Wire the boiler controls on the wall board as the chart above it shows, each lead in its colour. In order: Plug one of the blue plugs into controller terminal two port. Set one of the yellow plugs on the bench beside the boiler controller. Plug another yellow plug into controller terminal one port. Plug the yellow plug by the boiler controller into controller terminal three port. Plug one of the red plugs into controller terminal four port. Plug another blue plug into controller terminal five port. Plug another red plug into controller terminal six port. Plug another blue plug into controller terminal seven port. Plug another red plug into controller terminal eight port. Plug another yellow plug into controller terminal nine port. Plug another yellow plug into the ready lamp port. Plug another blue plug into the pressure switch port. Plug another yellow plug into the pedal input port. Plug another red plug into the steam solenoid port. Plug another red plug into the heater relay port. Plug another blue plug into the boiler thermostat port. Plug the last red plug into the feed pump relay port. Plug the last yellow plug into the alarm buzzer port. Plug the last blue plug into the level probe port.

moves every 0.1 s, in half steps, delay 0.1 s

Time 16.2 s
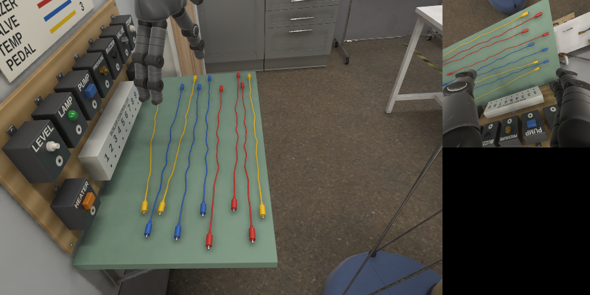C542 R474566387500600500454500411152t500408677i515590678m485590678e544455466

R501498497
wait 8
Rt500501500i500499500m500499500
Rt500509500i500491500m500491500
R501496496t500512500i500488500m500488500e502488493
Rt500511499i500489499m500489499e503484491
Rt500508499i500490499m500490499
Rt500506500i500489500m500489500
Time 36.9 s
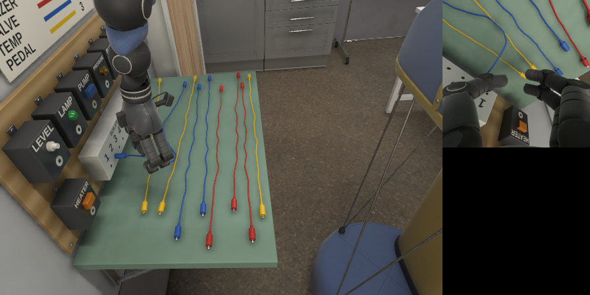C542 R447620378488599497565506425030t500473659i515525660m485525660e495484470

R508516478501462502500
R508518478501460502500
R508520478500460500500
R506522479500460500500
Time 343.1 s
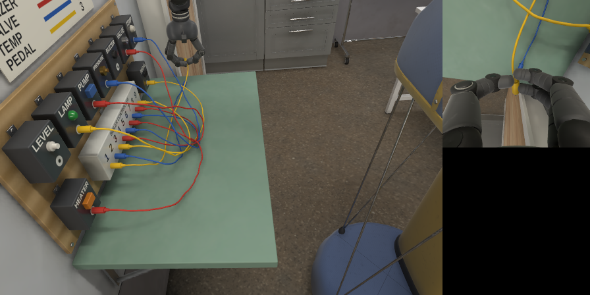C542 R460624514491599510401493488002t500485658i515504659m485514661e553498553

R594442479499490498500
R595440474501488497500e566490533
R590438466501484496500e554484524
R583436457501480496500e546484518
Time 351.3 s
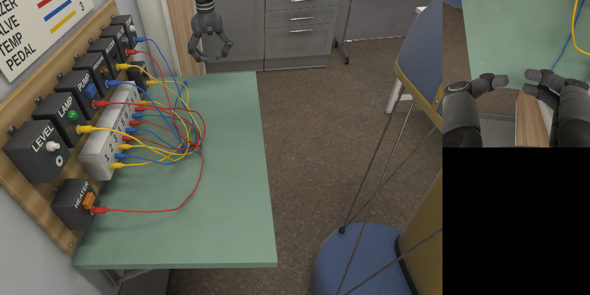C542 R484619505500600509400500495027t500474659i515524660m485524660e562492558

R444578534501520502500e452534478
R429562522501514502500e444530470
R420542512501508502500
R413522504e442538465
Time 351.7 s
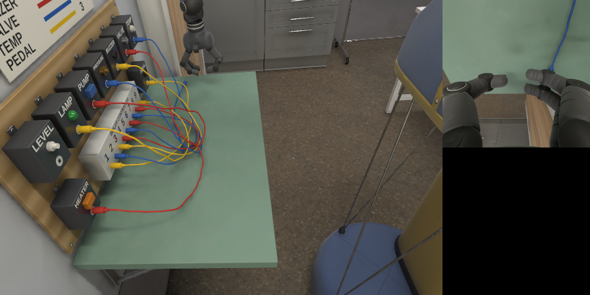C542 R472636513502599510401501512030t500473659i515525660m485526660e552499553

R416510501e446538465
R430504498e453524467
R446500497501500504500e463512472
R473498496e483508487
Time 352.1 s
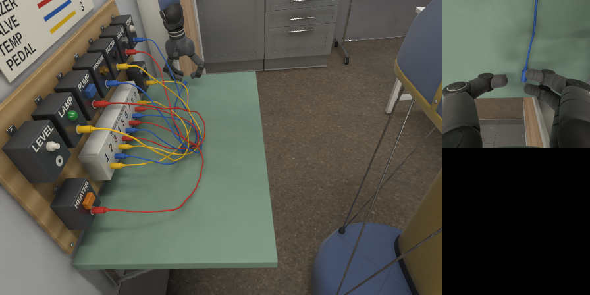C542 R455640515502599510401501514030t500473659i515525660m485526660e541505546

Re494504496
R501494497
hold
R501496497500500500500
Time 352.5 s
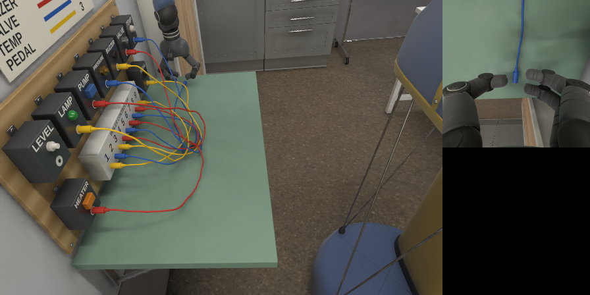C542 R451641514501599510401500514030t500473659i515525660m485526660e539505544

hold
hold
hold
R503512501500502500500t500502500i500499500
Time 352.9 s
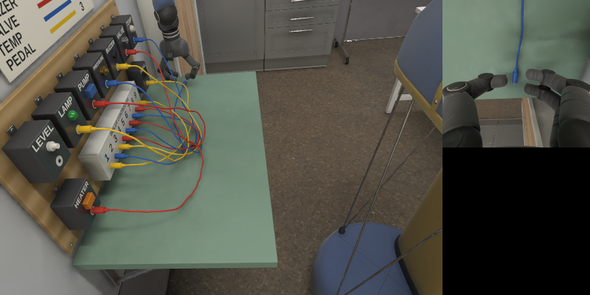C542 R451641514501599510401500514030t500473659i515525660m485526660e539505544

R503528501500504500500t500505499i500497499m500497499
R503538501t500504500i500496500m500497500
R502534499500502500500t500502499i500498499m500498499
R503530497t500506497i500495498m500495498
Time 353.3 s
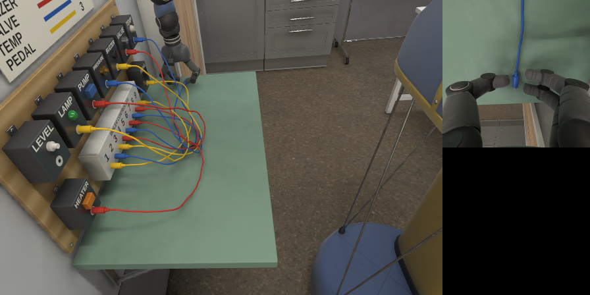C542 R451647515502599510401500516023t500477658i515523660m485523660e538508543

R503520495t500499500i500499500m500499500
R503510497t500503499i500496499m500496499
Rt500499501i500500501m500500501
Rt500504499i500497500m500497499
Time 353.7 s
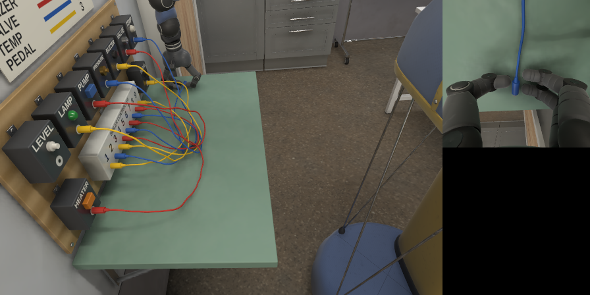C542 R451651515502599510401500516018t500479657i515519658m485520659e537511543

Rt500502501i500498502m500498501
Rt500503501i500497502m500497501
R502498499t500503501i500498502m500497501
Rt500503501i500497502m500496501
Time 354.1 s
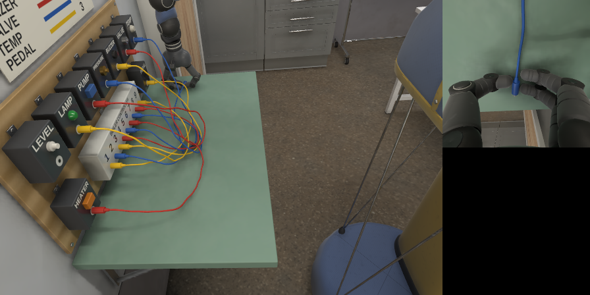C542 R451651515502599510401500516012t500482658i515516659m485518660e537511543

Rt500503501i500497502m500496501
Rt500498500i500497501m500501500
Ri500496501
Ri500496501m500501499
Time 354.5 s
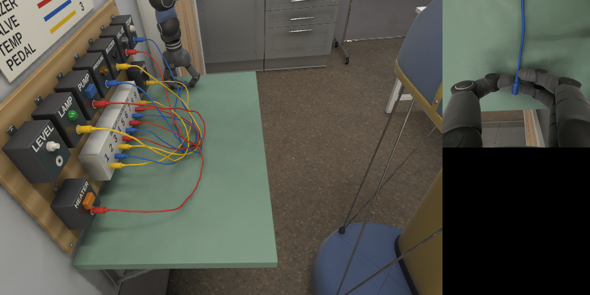C542 R451651515501600510401500516009t500483659i515513659m485517660e537511543

Ri500496501
Ri500496501
Ri500496501
Ri500496501
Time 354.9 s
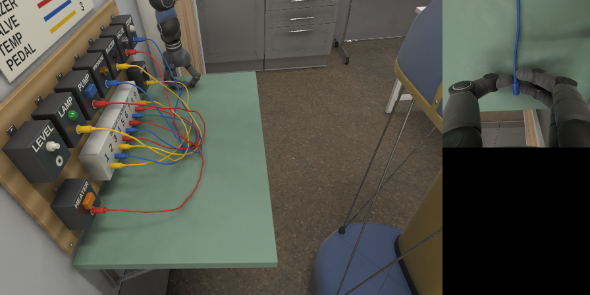C542 R451651515501600510401500516008t500482658i515508659m485517660e537511543

Ri500496501
Ri500496501
Rt500505498i500499499m500496498
Rt500510496i500496497m500493497
